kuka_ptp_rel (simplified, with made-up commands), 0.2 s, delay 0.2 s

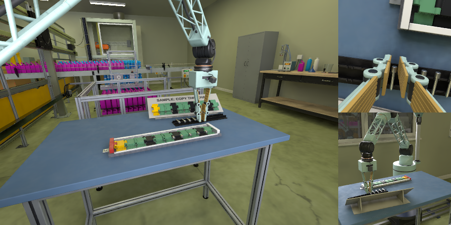R joints 53 45 84 0 51 -54, 557 -708 36, 0 0 -100, -1 100 0, 16. Torso joints 27. Camera -152 -304 324, 91 -29 -31, -31 -95 -3

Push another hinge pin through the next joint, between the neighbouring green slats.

GRIP(0.3)
